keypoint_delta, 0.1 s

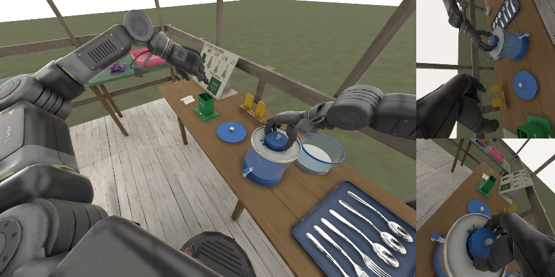R 233 373 324, -2 100 0, -43 0 90, 67, tips 14 7 125, 21 88 126, 4 90 125, -12 84 121, -27 86 109. L -49 244 517, 27 80 54, -90 0 44, 45, tips 15 -6 125, 15 -87 126, 6 -44 74, -10 -41 65, -22 -39 60. Base. Head 24 45. Camera 576, -2 75 67, 100 2 0

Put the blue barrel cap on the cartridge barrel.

R497503500471500508531500494t502521499i499491500m500492499r500498500l500500500 L500501500500500501500500501t500500500i500500500m500500500r500500499l500500500 B500500500
